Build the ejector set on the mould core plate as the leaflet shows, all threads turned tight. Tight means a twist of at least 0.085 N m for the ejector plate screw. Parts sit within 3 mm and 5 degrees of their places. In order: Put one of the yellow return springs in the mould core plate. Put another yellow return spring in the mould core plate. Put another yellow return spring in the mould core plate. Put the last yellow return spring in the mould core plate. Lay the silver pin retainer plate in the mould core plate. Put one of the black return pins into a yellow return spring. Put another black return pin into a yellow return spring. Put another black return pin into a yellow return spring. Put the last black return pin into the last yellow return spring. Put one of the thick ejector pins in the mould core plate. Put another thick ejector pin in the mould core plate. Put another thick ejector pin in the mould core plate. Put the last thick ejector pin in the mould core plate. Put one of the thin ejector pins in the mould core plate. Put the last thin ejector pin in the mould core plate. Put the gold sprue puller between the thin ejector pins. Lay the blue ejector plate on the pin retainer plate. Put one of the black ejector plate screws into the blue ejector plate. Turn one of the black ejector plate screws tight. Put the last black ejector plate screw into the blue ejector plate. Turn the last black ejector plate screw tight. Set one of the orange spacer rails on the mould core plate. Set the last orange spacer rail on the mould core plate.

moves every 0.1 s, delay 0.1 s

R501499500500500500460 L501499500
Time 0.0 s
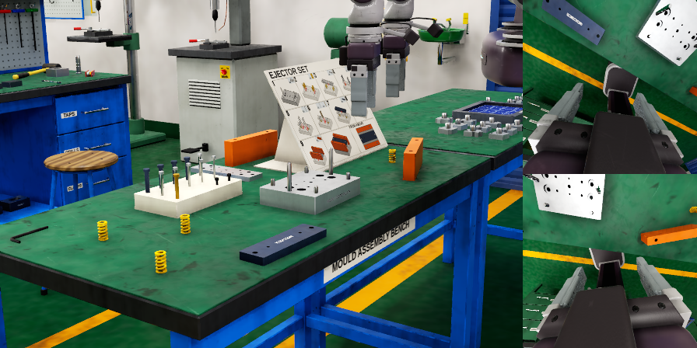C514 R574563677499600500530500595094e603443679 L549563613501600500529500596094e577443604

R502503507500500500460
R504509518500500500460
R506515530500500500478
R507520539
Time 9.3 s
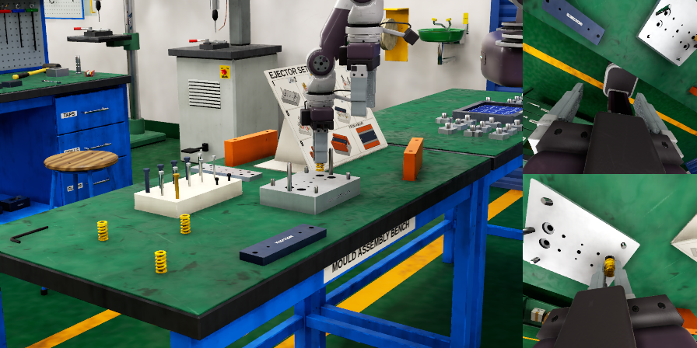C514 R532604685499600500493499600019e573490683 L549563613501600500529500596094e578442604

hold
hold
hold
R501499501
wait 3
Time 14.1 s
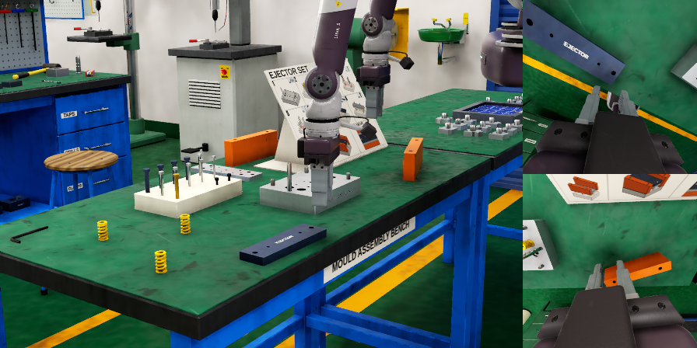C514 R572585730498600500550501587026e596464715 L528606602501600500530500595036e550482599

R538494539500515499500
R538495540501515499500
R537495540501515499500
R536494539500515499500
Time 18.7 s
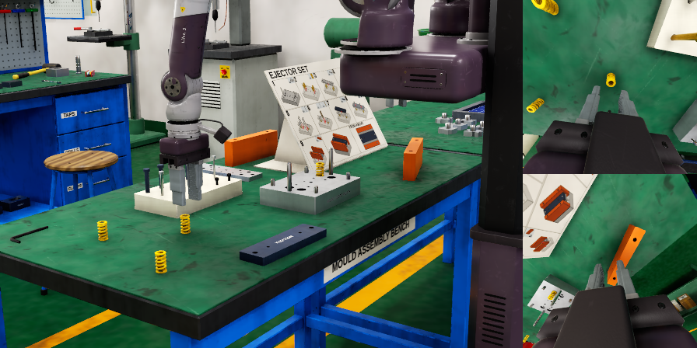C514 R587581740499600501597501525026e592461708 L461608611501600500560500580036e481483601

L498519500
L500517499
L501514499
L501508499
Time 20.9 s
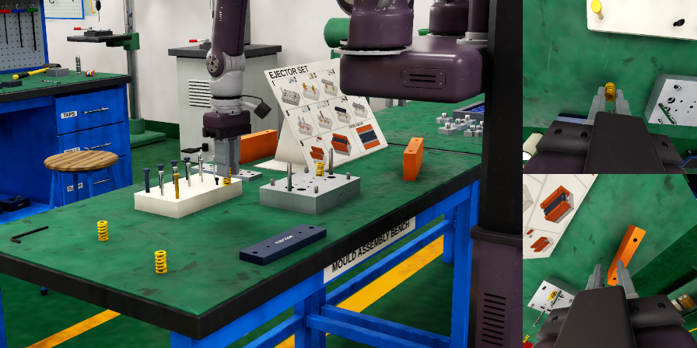C514 R587581740499600501597500525026e592461708 L483597633500600499568501573019e496474617

L538479534500505499500
L539481534500506499500
L540485534501506499500
L541489534501506499500
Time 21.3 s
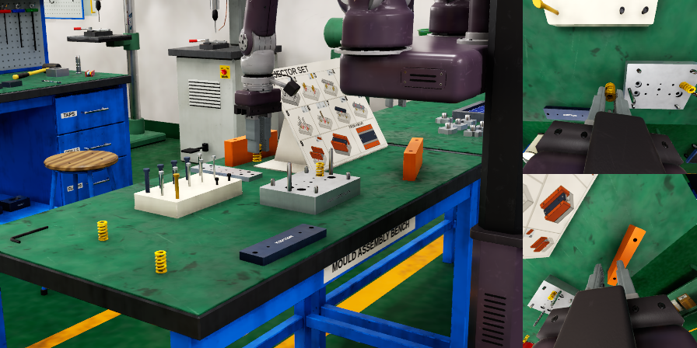C514 R587581740499600501597500525026e592461708 L499589648499600499574501568019e511467625

L542494535501506499500
L543498535500505499500
L544503534500504499500
L544507533501504499500
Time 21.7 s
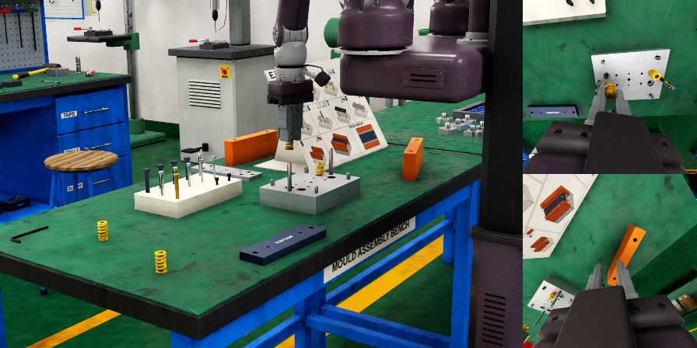C514 R587581740499600501597500525026e592461708 L517587663499600498579502562019e525467633

L543511531501505499500
L541513529501505500500
L534511523501504500500
L524508516
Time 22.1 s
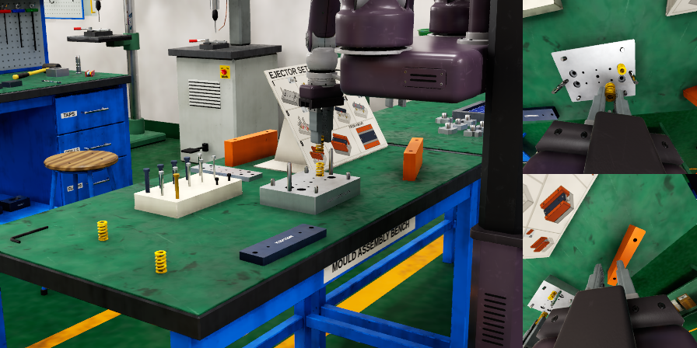C514 R587581740499600501597500525026e592461708 L535592676499600498583502556019e538474640

L513504509501501499500
hold
hold
hold
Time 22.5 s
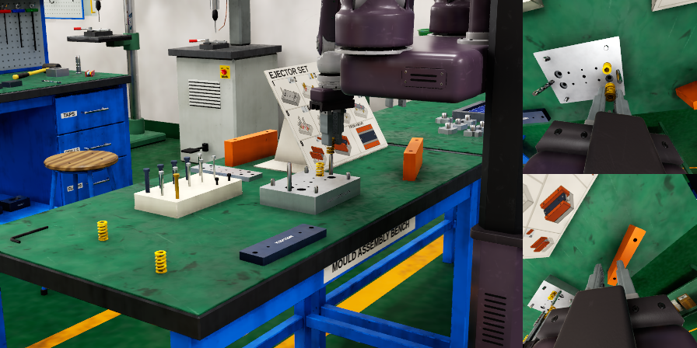C514 R587581740499600501597500525026e592461708 L539594680500600499584501555019e542478642

hold
hold
L502511496
L503523493
L502526494
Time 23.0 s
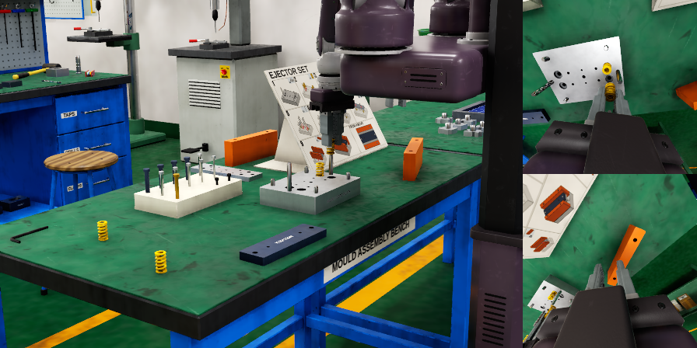C514 R587581740499600501597501525026e592461708 L540596679500600499584501555019e542479643

L500522497
L500513499
hold
hold
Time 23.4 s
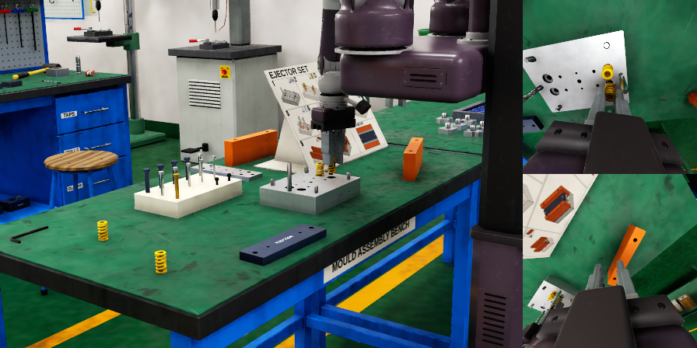C514 R587581740499600501597500525026e592461708 L540605678500600499584501555019e542487645

hold
hold
L500504499
L500509499
L500510499
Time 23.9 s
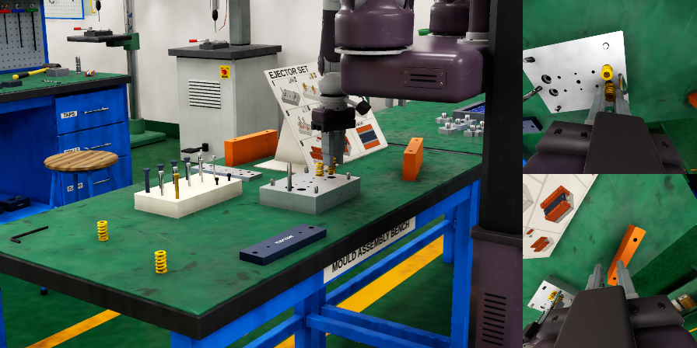C514 R587581740499600501597501525026e592461708 L540606678500600499584501555019e542487645

L500508499
hold
hold
hold
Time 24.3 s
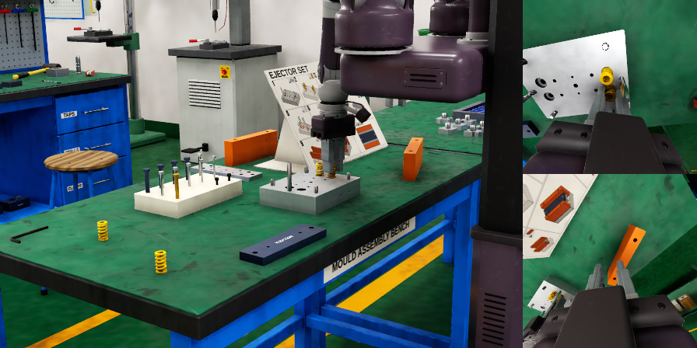C514 R587581740499600501597500525026e592461708 L540610678500600499584501555019e542491645

L500499499500500500510
L500499499500500500507
hold
hold
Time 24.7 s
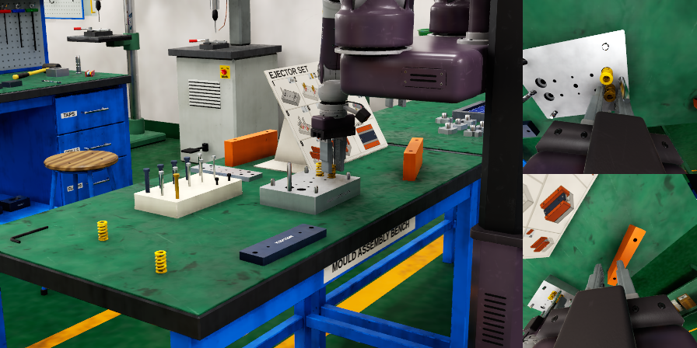C514 R587581740499600501597501525026e592461708 L540610678500600499584501555026e542491645

L500492498
L500479498
L500468498
L499461498
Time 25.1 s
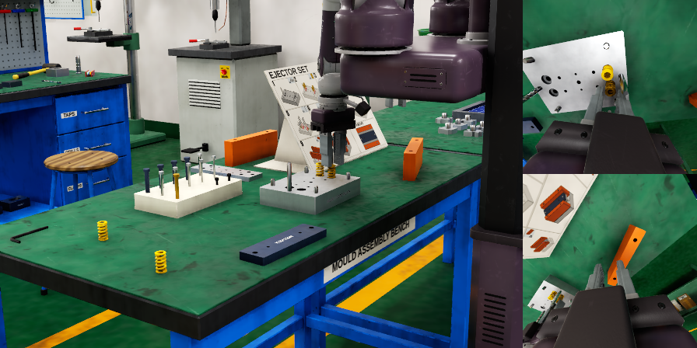C514 R587581740499600501597501525026e592461708 L540604678500600499584501555026e542487645

L493467494500500500510
L483482488
L471495480
L461501474
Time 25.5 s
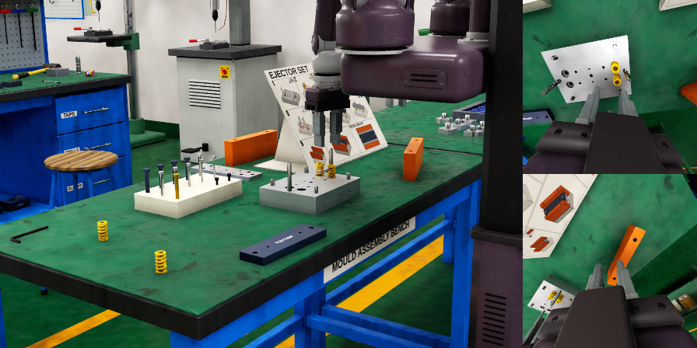C514 R587581740499600501597501525026e592461708 L535593675500600500584500555036e540476641

L455504471
L454505470500500500500
L454505470
L454504469
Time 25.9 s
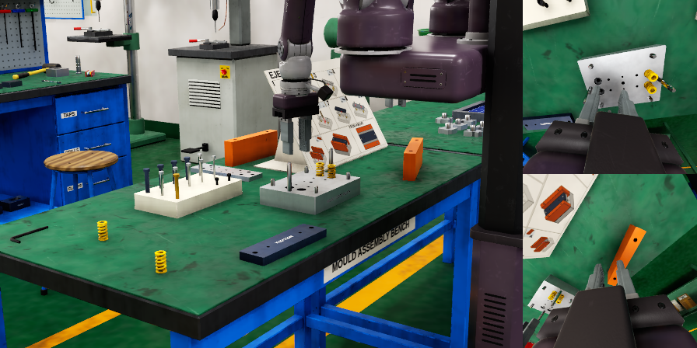C514 R587581740499600501597501525026e592461708 L516595663501600500584500555036e526474637

L454504470
L454505469
L453505469
L453505470
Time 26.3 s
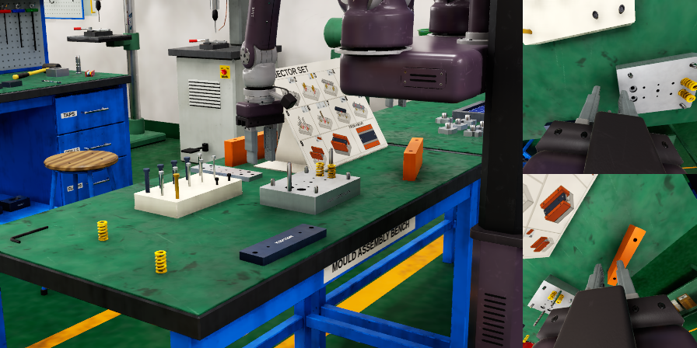C514 R587581740499600501597501525026e592461708 L496597651501600500584499555036e511475630

L453505470
L454505469
L454505469
L453504469
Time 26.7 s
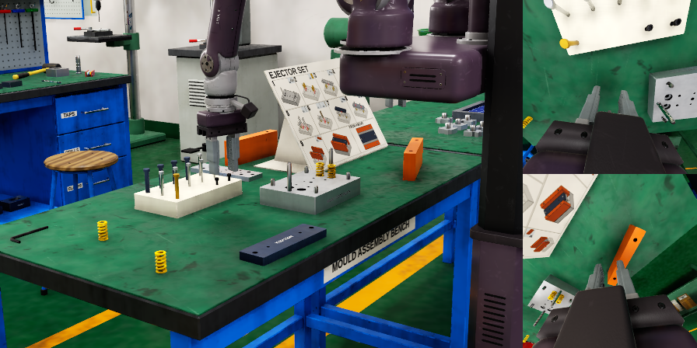C514 R587581740499600501597501525026e592461708 L476600639501600500584499555036e497477620

L453504470
L454505470
L453505470
L453505470
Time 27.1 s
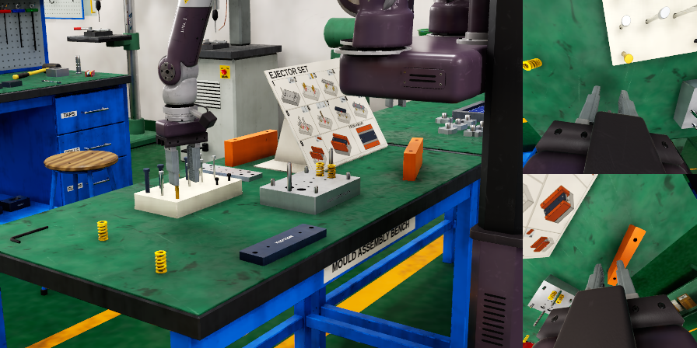C514 R587581740499600501597501525026e592461708 L456602626501600500584499555036e485482610

L453504469
L454504469
L454505470
L454505471
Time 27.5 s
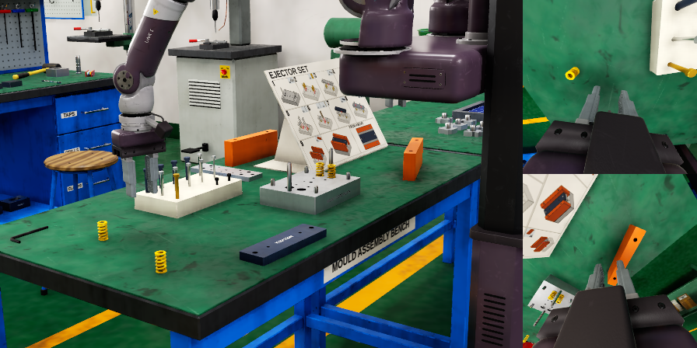C514 R587581740499600501597501525026e592461708 L436604614501600500584499555036e476490599

L460504474
L469503479
L481501487
L492500494
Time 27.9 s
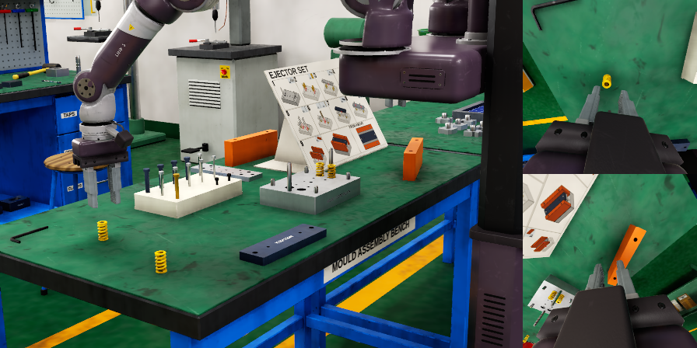C514 R587581740499600501597500525026e592461708 L420606604501600500584499555036e470501591

hold
hold
hold
hold
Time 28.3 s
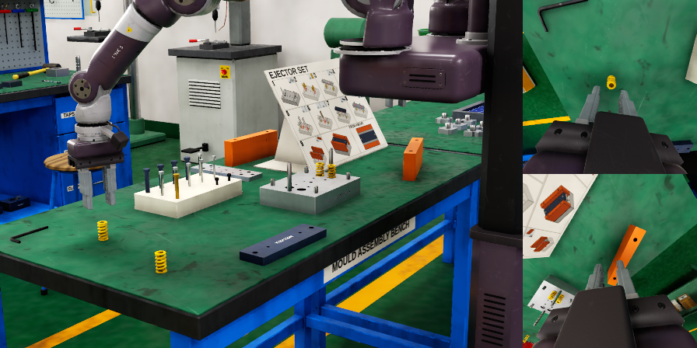C514 R587581740499600501597500525026e592461708 L419606603501600500584499555036e470503590

L502508501500499500500
L502517502
L502520501
L501519500500500500500
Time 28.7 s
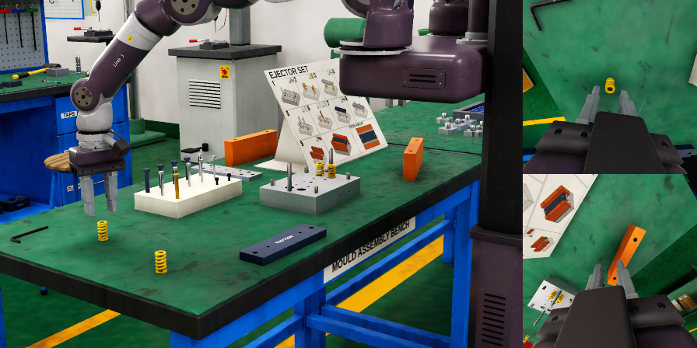C514 R587581740499600501597500525026e592461708 L420611604501600500583499555036e470507590

L501517500
L501514499
L501508499
hold
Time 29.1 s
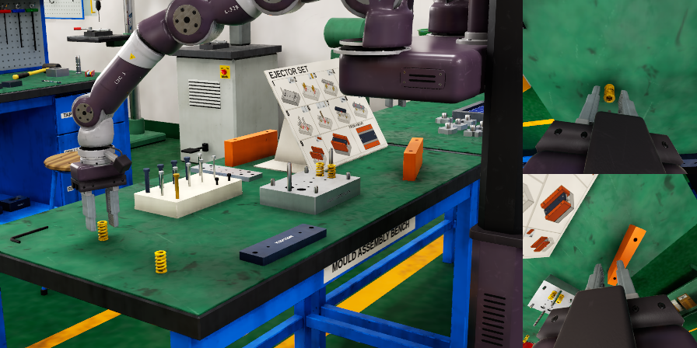C514 R587581740499600501597500525026e592461708 L420618604501600500583499555036e471516590

hold
L501499499500500500464
hold
hold
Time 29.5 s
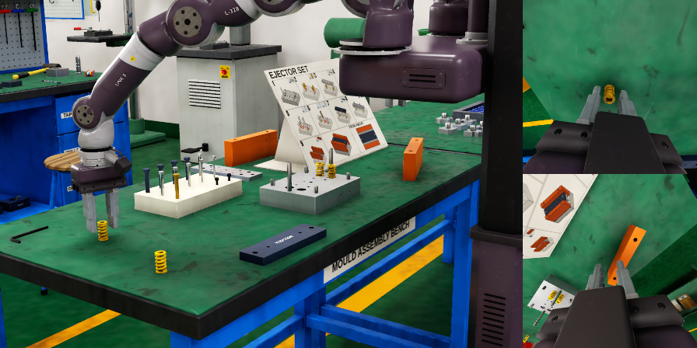C514 R587581740499600501597500525026e592461708 L420618604501600500583499555020e471517590

hold
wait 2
L501485500
L503469502
L508456508
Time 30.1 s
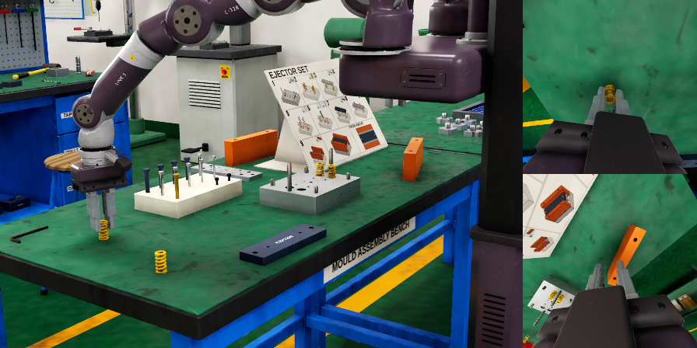C514 R587581740499600501597500525026e592461708 L420616604501600500583499555018e471514590

L516453514
L525457523500502499500
L532466531500505499500
L536477536500506499500
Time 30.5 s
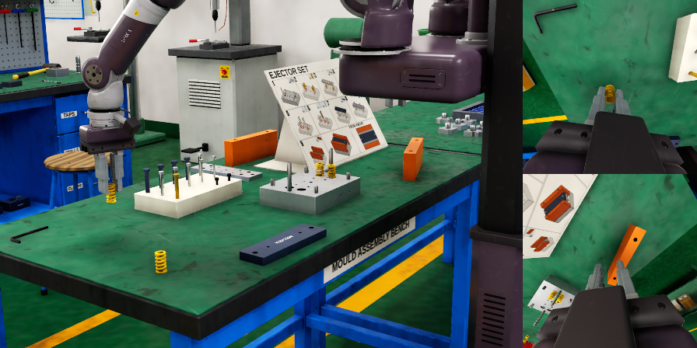C514 R587581740499600501597500525026e592461708 L426598610500600500584500555018e473492594

L538485538500505499500
L540489539500505499500
L540490540500505499500
L540490540501505499500
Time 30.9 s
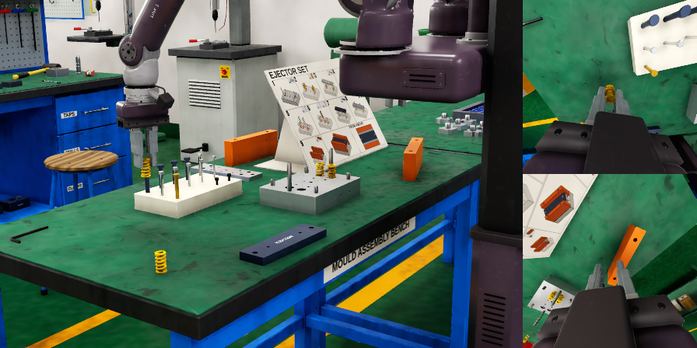C514 R587581740499600501597500525026e592461708 L442591627500600499588500548018e481480605

L541491539501505499500
L542492537501505500500
L544495535500505500500
L547500531500506499500
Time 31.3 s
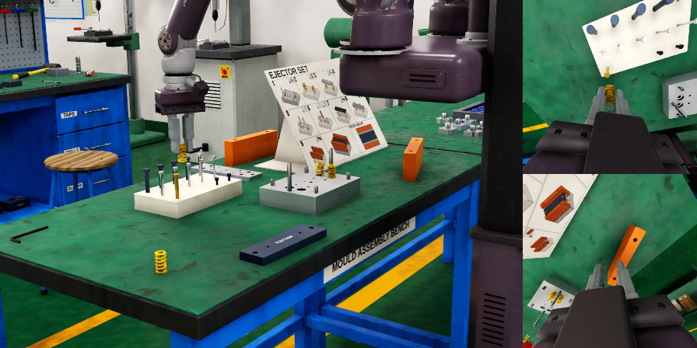C514 R587581740499600501597500525026e592461708 L459587643500600499591500541018e492475616

L549504527501506499500
L551510521501505499500
L553514516500505499500
Re500501499 L553517511500505500500e525505522
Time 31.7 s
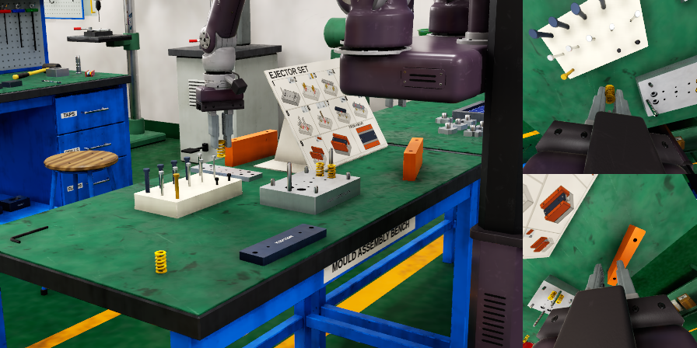C514 R587581740499600501597500525026e592461708 L479590655500600499594500534018e503474625

L552521506501505500500
L551524502501504499500
L549524499501504499500
L540519498501504499500
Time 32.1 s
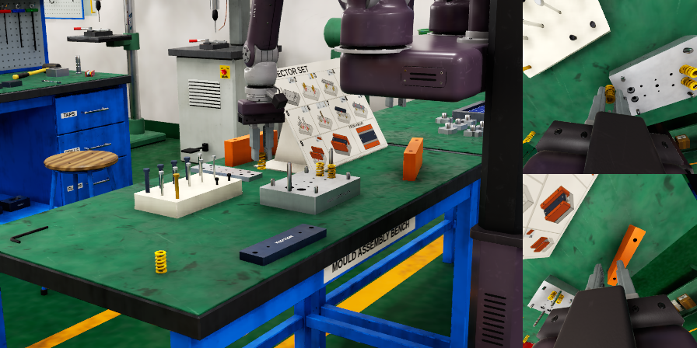C514 R587581740499600501597500525026e592462708 L501599659500600499596501528018e514477634

L528514497
L515508498500501500500
L505502498500501500500
L501499499
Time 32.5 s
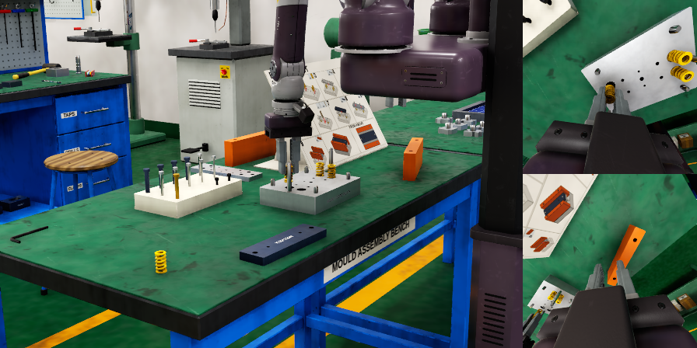C514 R587581740499600501597500525026e592461708 L514605658500600499597500524018e521481637

hold
L501500499
L501505499
L500510499
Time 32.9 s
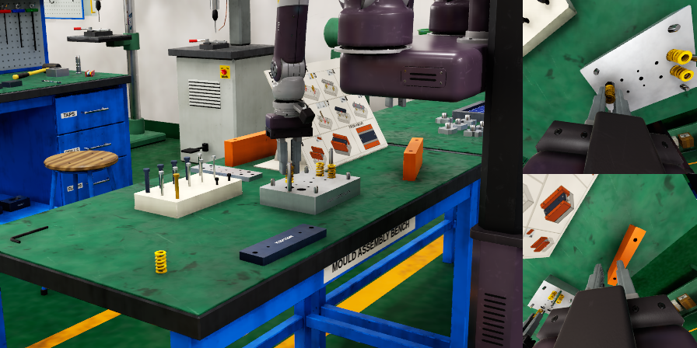C514 R587581740499600501597500525026e592462708 L514605658500600499597500524018e521481637

L500510499
L500507499
L500504499
hold
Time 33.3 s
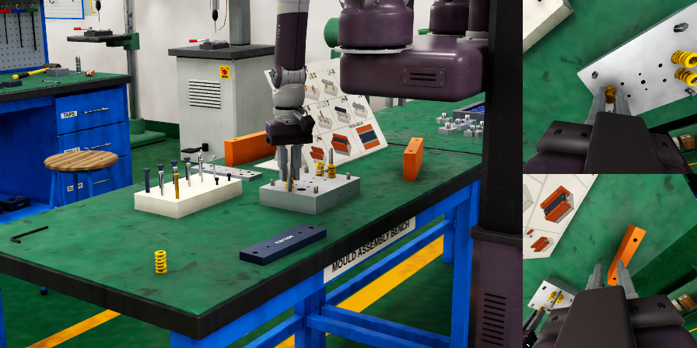C514 R587581740499600501597500525026e592462708 L514609658500600499597500524018e521485638

hold
hold
L501500499500500500510
L501500499500500500508
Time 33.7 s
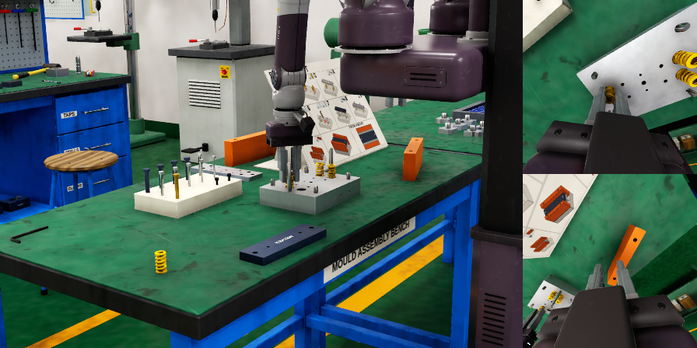C514 R587581740499600501597501525026e592462708 L514610658500600499597500524018e521486639

hold
hold
L500496498
L500485498
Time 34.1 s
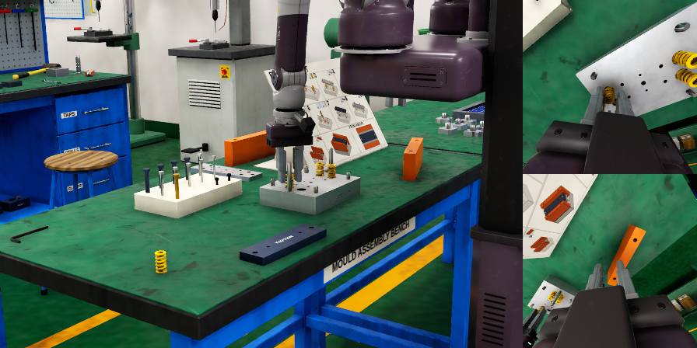C514 R587581740499600501597500525026e592462708 L514610658500600499597500524026e521486639

L500473498
L499462497
L497457494500499500510
L493466486500497500500
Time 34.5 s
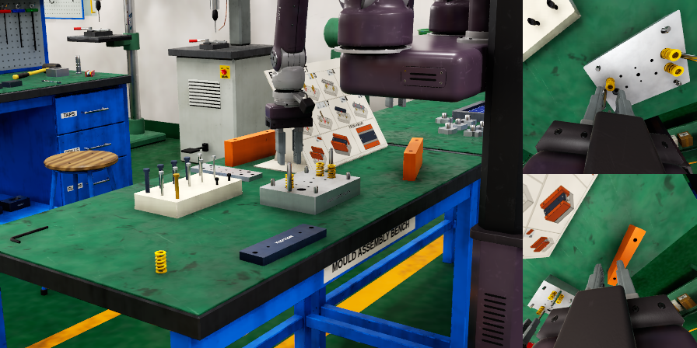C514 R587581740499600501597501525026e592462708 L514597658500600500597500524026e522476636

L488481478500494500500
L481495467499490499500
L475503458499487499500
L472507454500486500500
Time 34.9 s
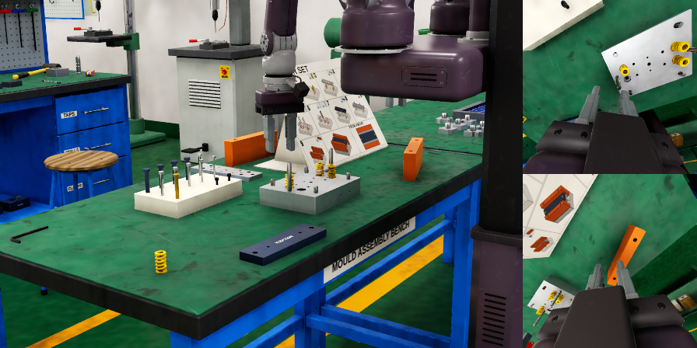C514 R587581740499600501597501525026e592462708 L507590647501600499594499535036e518467629

L472508452500486501500
L473508452500486501500
L474508452499486500500
L473507452499486500500
